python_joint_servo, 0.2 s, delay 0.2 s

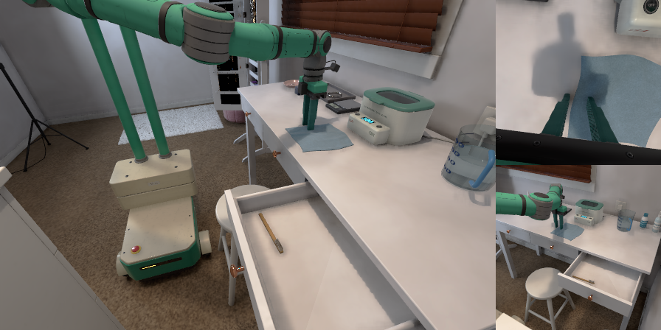R joints -50 73 -92 68 -106 82 33, 142 696 119, 1 0 -100, 100 -6 1, 34. Camera 869 281 505, -80 19 -57, 26 96 -5
arm.servo_j([-0.879, 1.268, -1.597, 1.183, -1.851, 1.437, 0.578])
arm.gripper.move(0.034)

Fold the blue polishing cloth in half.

arm.servo_j([-0.865, 1.266, -1.599, 1.176, -1.846, 1.434, 0.558])
arm.gripper.move(0.013)
